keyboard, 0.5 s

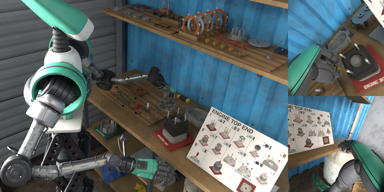R 98 872 824, 47 81 35, 88 -39 -27, 96, tips 15 -21 118, 21 115 119, 4 116 120, -12 116 116, -28 111 97. L 171 816 1264, -1 100 2, -86 0 -51, 3, tips 15 -38 125, 24 -57 125, 6 -55 126, -10 -42 59, -21 -41 53. Base. Camera 1038, 2 52 85, 100 -5 0

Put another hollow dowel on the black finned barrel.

R> x1 L> d1 f18 s8 l2 x3
